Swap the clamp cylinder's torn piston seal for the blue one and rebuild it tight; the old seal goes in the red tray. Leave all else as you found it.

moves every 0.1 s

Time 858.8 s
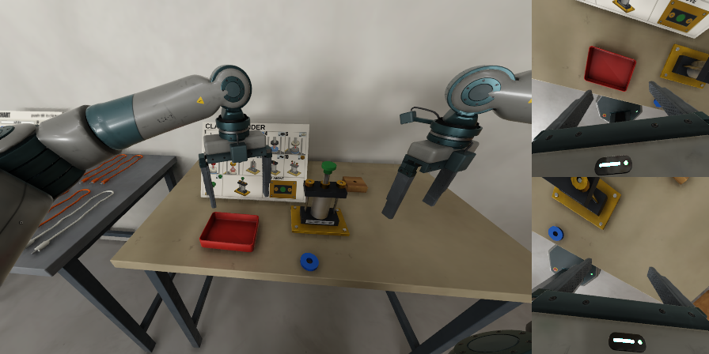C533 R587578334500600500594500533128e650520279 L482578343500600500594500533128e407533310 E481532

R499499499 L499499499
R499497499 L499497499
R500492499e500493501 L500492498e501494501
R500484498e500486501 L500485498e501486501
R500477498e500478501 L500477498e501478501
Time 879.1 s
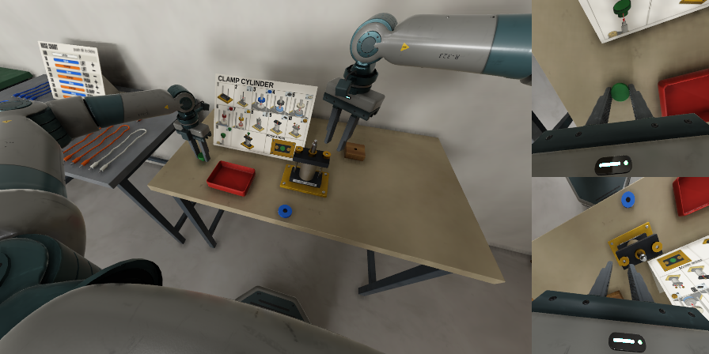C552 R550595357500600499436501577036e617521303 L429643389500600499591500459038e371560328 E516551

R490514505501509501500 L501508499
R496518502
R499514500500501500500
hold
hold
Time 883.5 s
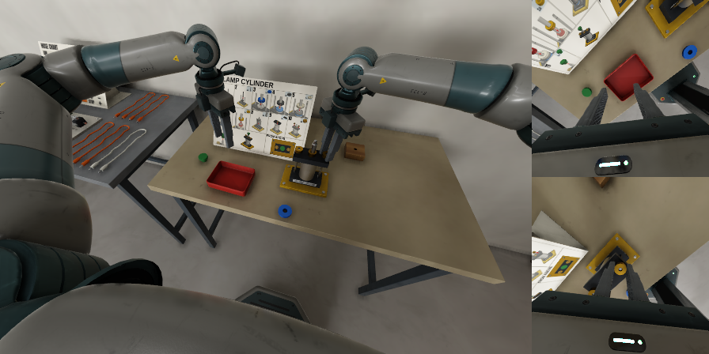C552 R548608358500600500534500406026e617538307 L463601369500600501566500424060e384543339 E516551

R501499499500437500500 L531492480499509500500
R501499499500437499500e498504502 L520496487499506500500
R501499499500436499500 L511498493
R500499499500436499500
R500499499500436499500
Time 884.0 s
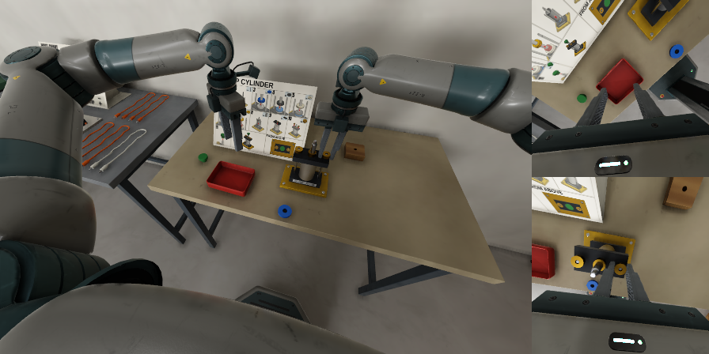C552 R548609358500600500599500486026e617540308 L471599364500600500558500419060e390541342 E516551

R500499499500437499500
R500499499500437500500e499504501
R501499499500448500500
R501499499500469500500
hold
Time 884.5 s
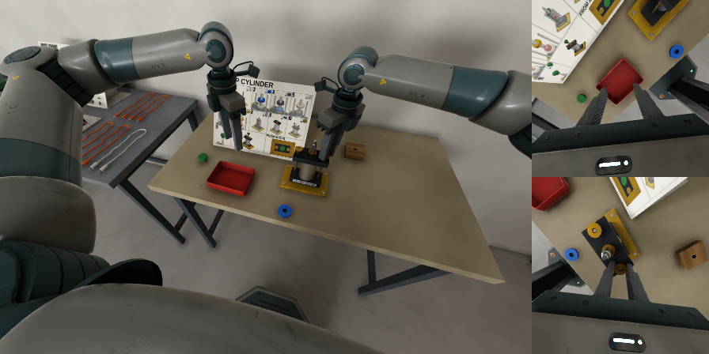C552 R548608358500600500582500557026e617542308 L472599364500600499558500419060e390541342 E516551

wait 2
R500499499500500500500
hold
L502499498
hold
L502499498
hold
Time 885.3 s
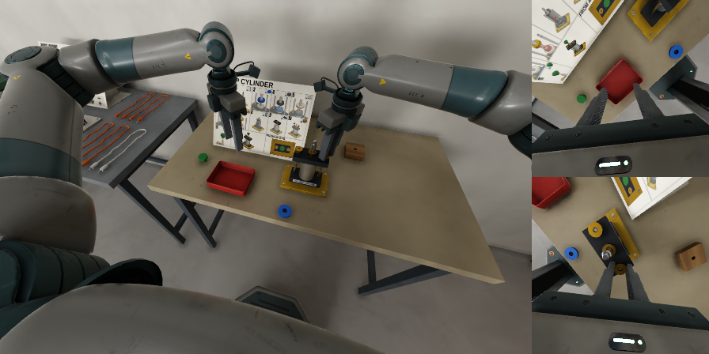C552 R548608358500600500581500558026e617542308 L472599364500600499558500419060e390541342 E516551

hold
hold
R500500499500500500515
R500500499500500500510
hold
R501499499
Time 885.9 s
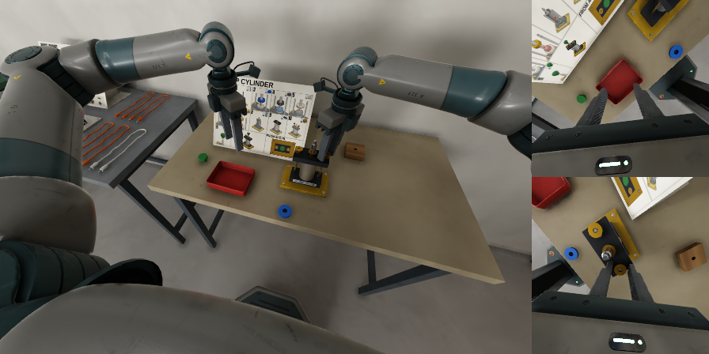C552 R548609358500600500581500558036e617542308 L472599364500600499558500419060e390541342 E516551

R501499499500508500500
R501499499500528500500
R501499498500548500500
R500499498501559500500
R500499498501563500500e499494500
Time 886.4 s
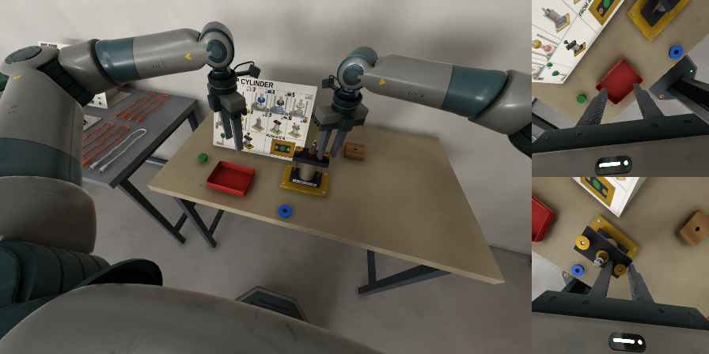C552 R548609358500600500597500524036e617541308 L472599364500600499558500419060e390541342 E516551

R500499499500563500500
R501498499500564500500
R501499499500564501500
R501499499500564501500
R501499498500563500500
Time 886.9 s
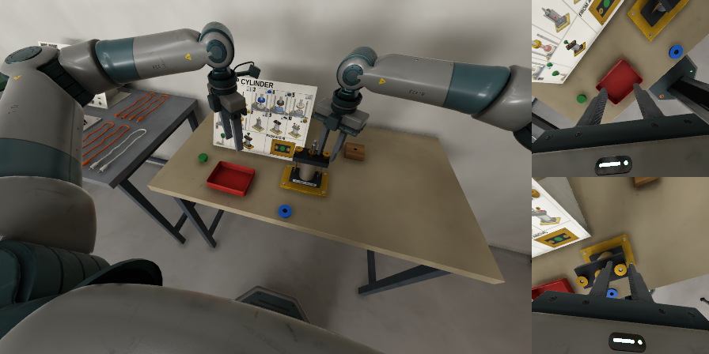C552 R548609358500600500567500426036e617539308 L472599364500600499558500419060e390541342 E516551

R500499498500563500500e497494501
R500499498501563500500
R500499499501564500500
R501498499500564500500
R501499499500564501500
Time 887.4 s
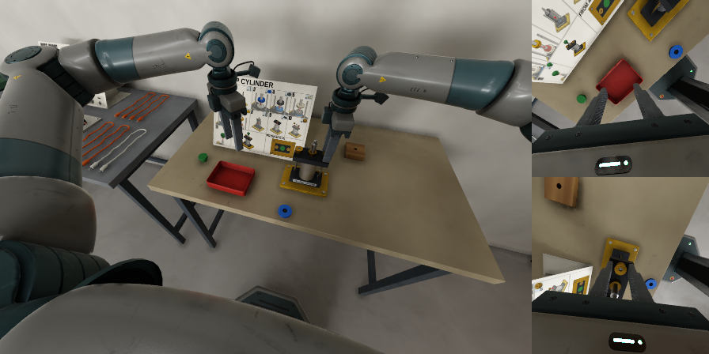C552 R548608358501600500476500403036e616536307 L472599364500600499558500419060e390541342 E516551

R500500498500563501500e497494501
R500500498501563500500
R500499499500563500500
R500498499500564500500
R501499499500564500500
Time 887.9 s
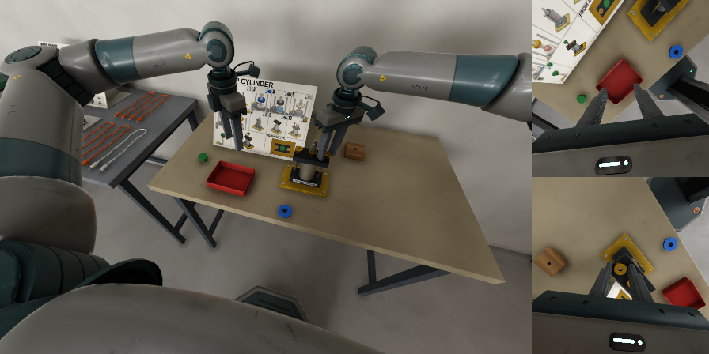C552 R548608358500600499406500466036e616533307 L472599364500600499558500419060e390541342 E516551

R501499499500564500500
R501499498501563500500
R500499499501563500500e497491500
R500499499500563500500
R500499499500564500500
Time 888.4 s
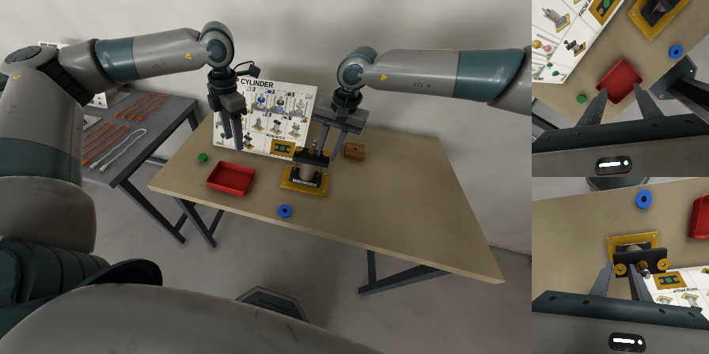C552 R548608358500600500420500559036e615529307 L472599364500600499558500419060e390541342 E516551

R500499498500564500500
R501499499500564500500
R501499498500563500500
R501499498500555500500e496491500
R500499498500535500500
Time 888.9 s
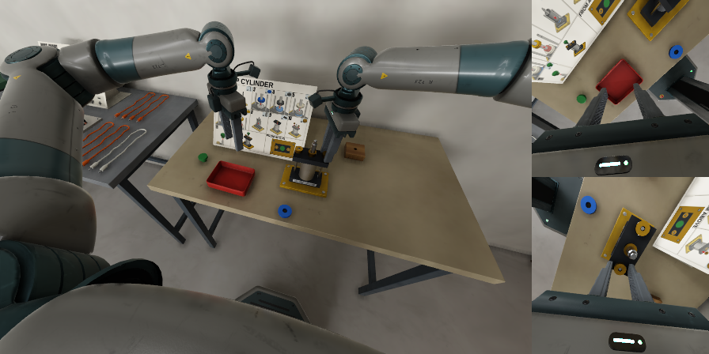C552 R548608358500600500503500600036e614526306 L472599364500600499558500419060e390541342 E516551

R501499499500516500500
hold
R501499499
hold
R501499498500500500464
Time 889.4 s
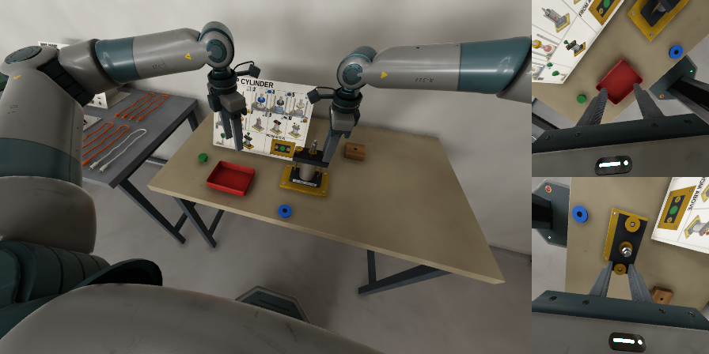C552 R548608358500600500517500599036e614524306 L472599364500600499558500419060e390541342 E516551

hold
hold
hold
R500499499501491500500
R500499499501471500500
R500499499501452500500
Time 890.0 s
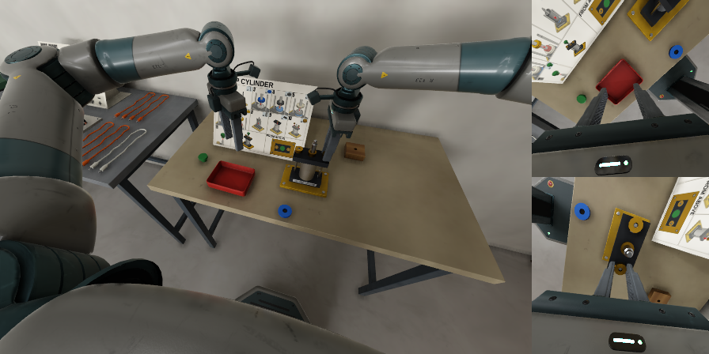C552 R548608358500600499505501600026e614525306 L472599364500600499558500419060e390541342 E516551

R500499499501441500500
R500499499501437500500
R501499499500436500500
R501499499500436500500
R501499499500437500500e500508502
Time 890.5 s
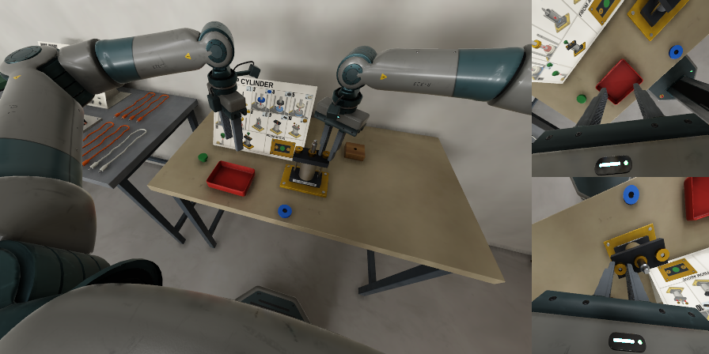C552 R548608358500600500422500562026e615530307 L472599364500600499558500419060e390541342 E516551

R500499499500437500500
R500499499500437500500
R500499499500436500500
R501499499500436500500
R501499499500436500500
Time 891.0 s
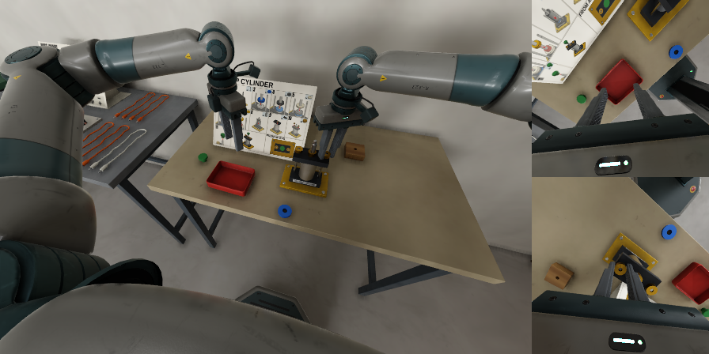C552 R548608358500600500405500470026e616533307 L472599364500600499558500419060e390541342 E516551

R501499499500437500500e499506502
R501499499500437500500
R501499499500436500500
R501499499500436500500
R501499499500436500500
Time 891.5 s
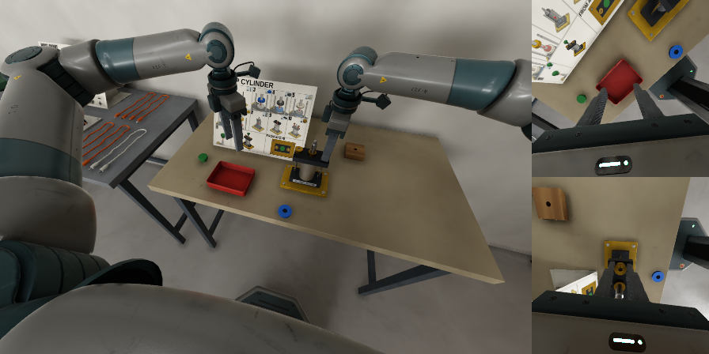C552 R548608358500600500472500404026e616536307 L472599364500600499558500419060e390541342 E516551

R501499499500437499500
R500499499500437499500e498505502
R500499499500436499500
R500499499500436500500
R501499499500436500500
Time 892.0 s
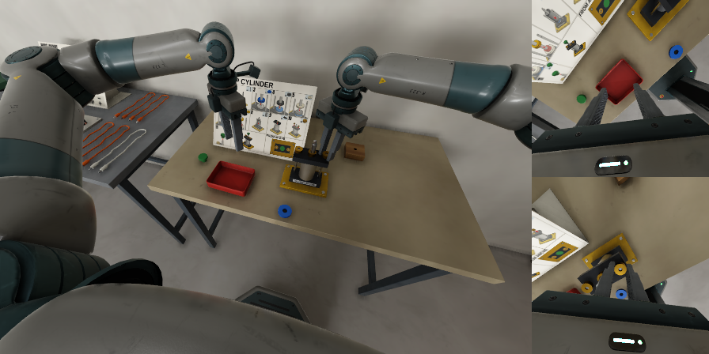C552 R548608358500600500557500418026e616539308 L472599364500600499558500419060e390541342 E516551

R501499499500437500500
R501499499500437500500e499503501
R500499499500436500500
R500499499500436500500
R500499499500436500500
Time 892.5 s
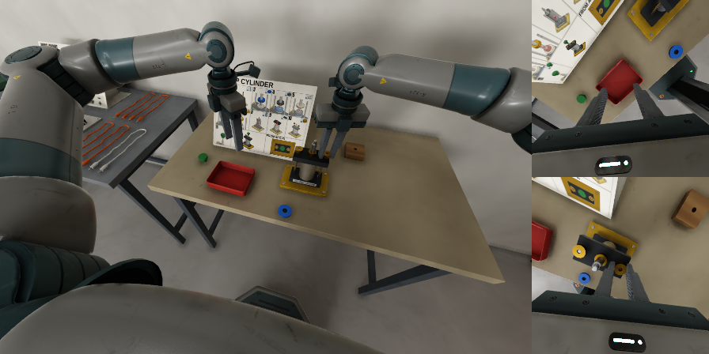C552 R548608358500600500599500511026e617540308 L472599364500600499558500419060e390541342 E516551

R500499499500445499500
R500499499500465500500
R500499499500484500500
hold
hold
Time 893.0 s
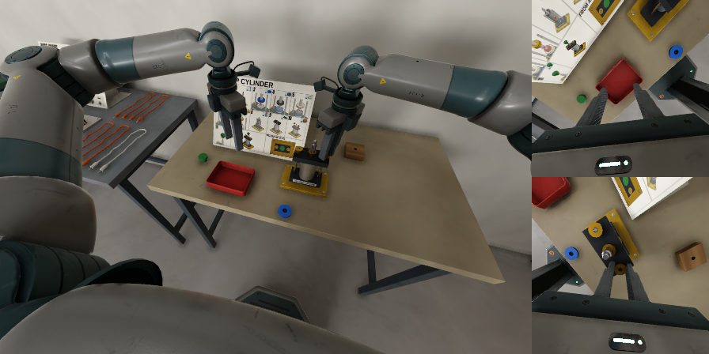C552 R548608358500600500581500558025e617542308 L472599364500600499558500419060e390541342 E516551

hold
R500499499500500500515
R500499499500500500510
hold
hold
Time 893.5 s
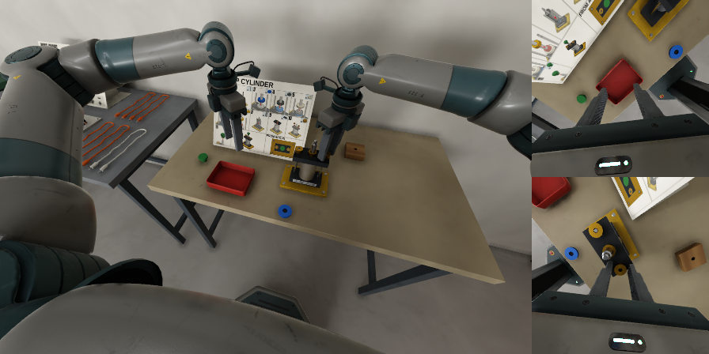C552 R548608358500600500581500558035e617542308 L472599364500600499558500419060e390541342 E516551

R501499498500509500500
R501499498500529500500
R501499499500548500500e498496501
R501499499501559500500
R501499499501562500500
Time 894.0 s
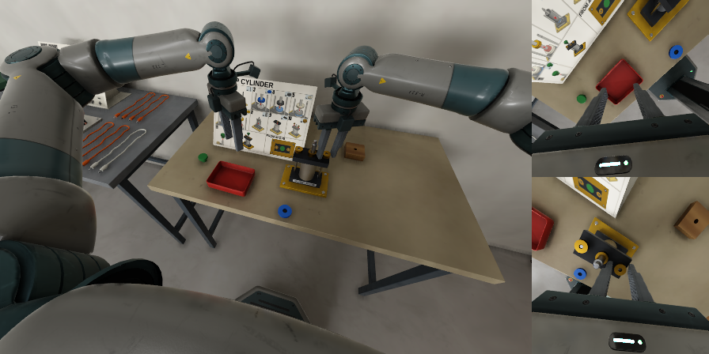C552 R548608358500600500599500515035e617541308 L472599364500600499558500419060e390541342 E516551

R500499498500563500500
R501499498500564500500
R500499499500564500500e497494501
R501499499500564500500
R500499499500564501500
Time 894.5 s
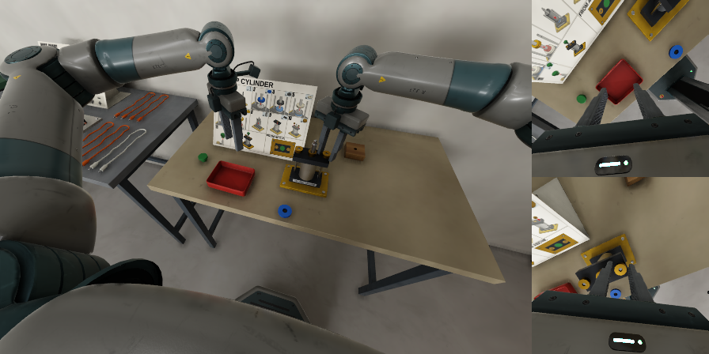C552 R548608358501600500559499420035e616538308 L472599364500600499558500419060e390541342 E516551

R500499498501563501500
R501499498501563500500
R501499498500563500500
R500499499500564500500e497494501
R500499499500564500500
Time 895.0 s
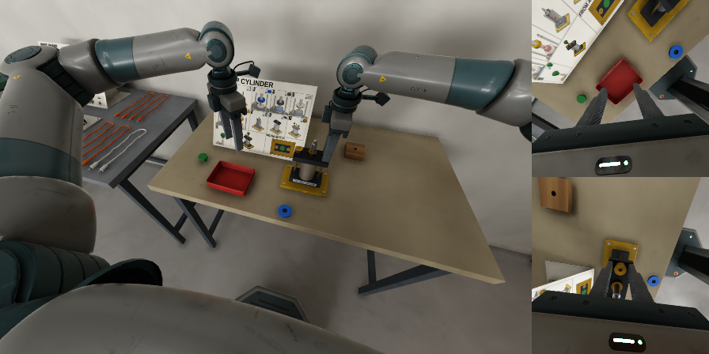C552 R548608358501600499466500406035e616536307 L472599364500600499558500419060e390541342 E516551

R500499499501564500500
R501499499501563500500
R501499499501563500500
R501499499500563501500e498493500
R500499498500564501500
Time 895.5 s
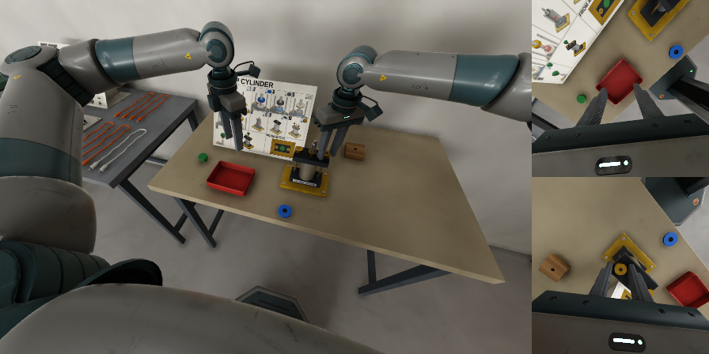C552 R548608358500600499403500475035e616533307 L472599364500600499558500419060e390541342 E516551

R500499498500564500500
R500499498500564500500
R500499499500563500500
R500499499501563500500
R501499499500563500500
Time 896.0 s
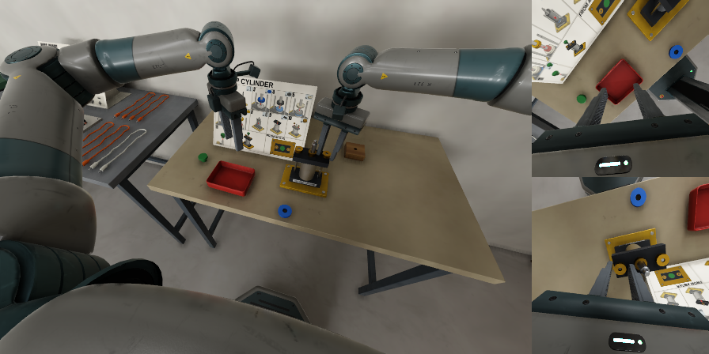C552 R548608358500600500426500567035e615530307 L472599364500600499558500419060e390541342 E516551

R501499498500564500500e497491500
R501499499500564500500
R500499499500564500500
R500499499500555500500
R500499499500535500500
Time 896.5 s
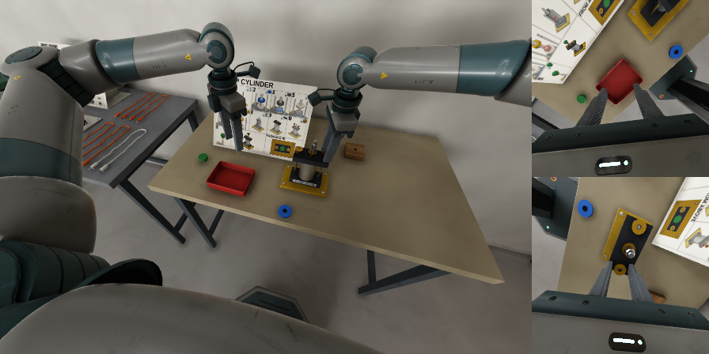C552 R548608358500600500503500600035e614526306 L472599364500600499558500419060e390541342 E516551

hold
hold
hold
R501499498501500500464
hold
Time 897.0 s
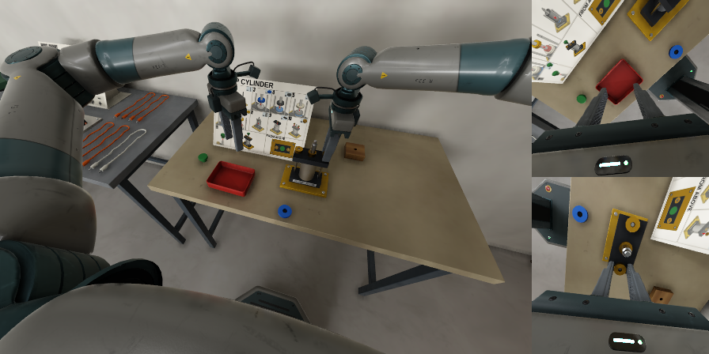C552 R548608358500600500516500599026e614525306 L472599364500600499558500419060e390541342 E516551

hold
R501499499500500500500
R501499499500499500500
R501499499500483500500
R501499499500461500500
R501499499500444500500
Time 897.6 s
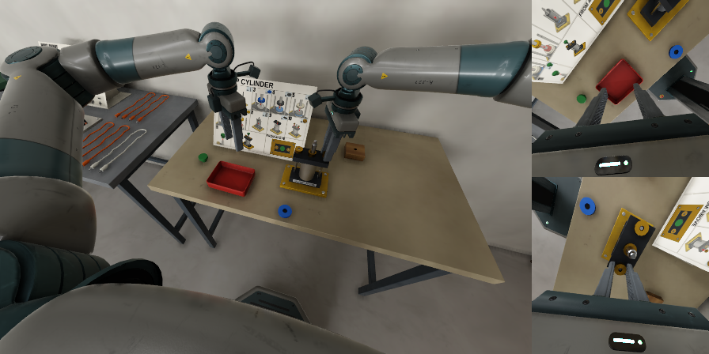C552 R548608358500600500497500600026e615526306 L472599364500600499558500419060e390541342 E516551

R501499499500438500500e500509502
R501499499500437500500
R501499499500436500500
R501499499500436500500
R501499499500436500500
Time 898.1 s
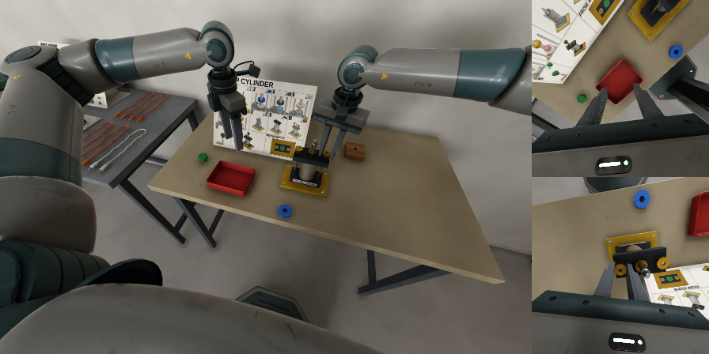C552 R548608358500600500411500546026e616530307 L472599364500600499558500419060e390541342 E516551

R501499499500437500500
R501499499500437500500e500508502
R501499499500437500500
R501499500500436500500
R500499500500436500500
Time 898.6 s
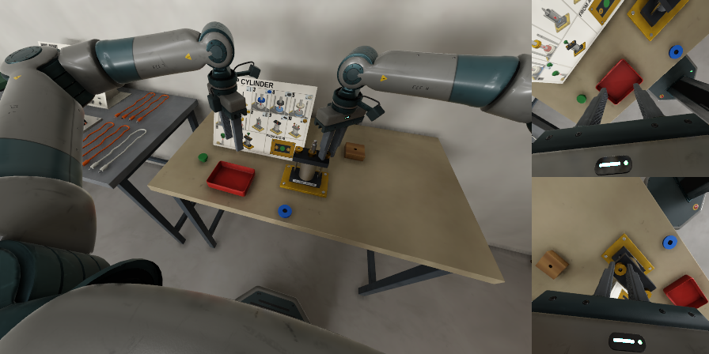C552 R548608358500600499412500452026e616534307 L472599364500600500558500419060e390541342 E516551

R500499500500436500500
R500499499501436500500e498504502
R500499499501436500500
R500499499500437500500
R500499499500437500500
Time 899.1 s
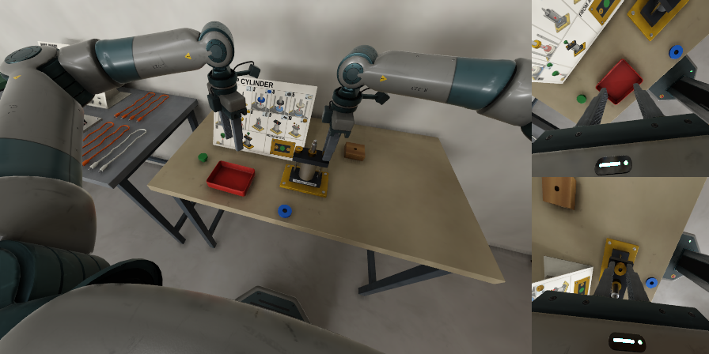C552 R548608358500600500491500400025e616536307 L472599364500600499558500419060e390541342 E516551

R500499499500437500500
R500499499500436500500
R500499499500436500500
R500499499500436500500e501505500
R500499499500436500500
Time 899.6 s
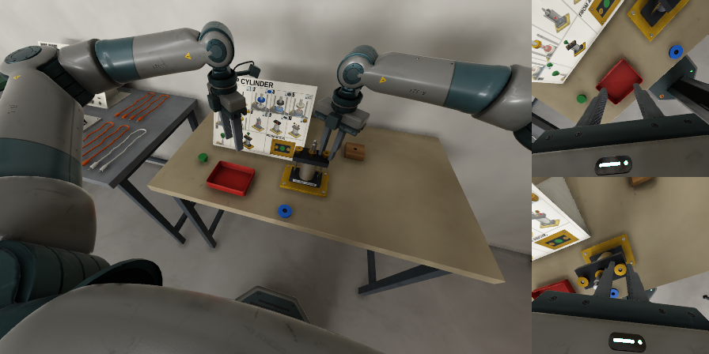C552 R548608358500600500572500430025e616539308 L472599364500600499558500419060e390541342 E516551

R500499499500436500500
R500499499500437500500
R500499499500437500500
R500499499500437500500
R500499499500438500500e499503501
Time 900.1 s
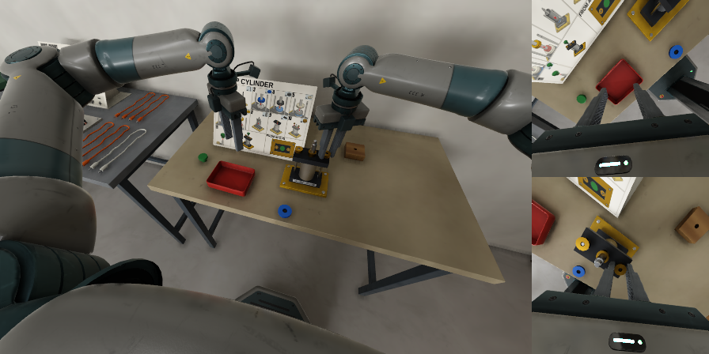C552 R548608358500600500595500530025e617541308 L472599364500600499558500419060e390541342 E516551

R500499499500454500500
R501499499500475500500
hold
R501499499500498500500
hold
hold
